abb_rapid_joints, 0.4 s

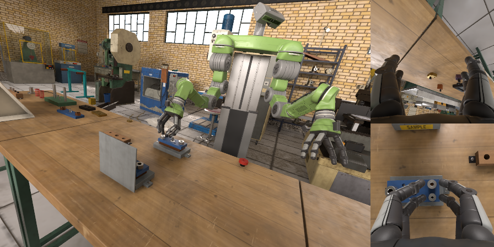R joints 19 -21 63 73 150 103 -126, 555 -353 74, 49 -13 -86, -26 -96 0, 27, tips 18 -21 147, 18 21 147, -18 22 147, -18 -22 147. L joints 10 -15 71 65 37 -114 -37, 589 290 130, 46 9 -88, -41 90 -13, 126, tips 18 75 147, 18 -75 147, -18 -74 147, -18 74 146. Torso joints 725. Base. Camera 1269 -90 375, -93 -22 -30, -27 95 13
T_ROB_R: MoveAbsJ [19.2,-20.6,62.6,73.4,149.9,102.7,-125.6], vmax, fine, tool0;
T_ROB_R: g_MoveTo 26.7;
T_ROB_R: Set_thumb [18.3,-21.4,146.5];
T_ROB_R: Set_index [18.4,21.2,147.0];
T_ROB_R: Set_middle [-18.4,21.9,146.6];
T_ROB_R: Set_ring [-18.4,-21.6,146.6];
T_ROB_L: MoveAbsJ [10.4,-14.7,71.3,64.5,37.4,-113.7,-36.6], vmax, fine, tool0;
T_ROB_L: g_MoveTo 126.1;
T_ROB_L: Set_thumb [18.4,74.6,147.0];
T_ROB_L: Set_index [18.4,-74.5,146.9];
T_ROB_L: Set_middle [-18.4,-73.5,146.8];
T_ROB_L: Set_ring [-18.4,74.2,146.5];
Set_torso [725.5];
Set_base [0.0,0.0,0.0];

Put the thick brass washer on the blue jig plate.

T_ROB_R: MoveAbsJ [19.2,-20.6,65.1,73.6,148.2,106.4,-127.2], vmax, fine, tool0;
T_ROB_R: Set_thumb [18.3,-21.1,146.7];
T_ROB_R: Set_index [18.4,20.8,146.8];
T_ROB_R: Set_middle [-18.4,22.4,147.0];
T_ROB_R: Set_ring [-18.4,-21.2,146.3];
T_ROB_L: Set_thumb [18.4,74.5,147.1];
T_ROB_L: Set_index [18.4,-74.4,147.0];
T_ROB_L: Set_middle [-18.4,-72.6,146.9];
Set_base [0.0,-0.2,0.0];
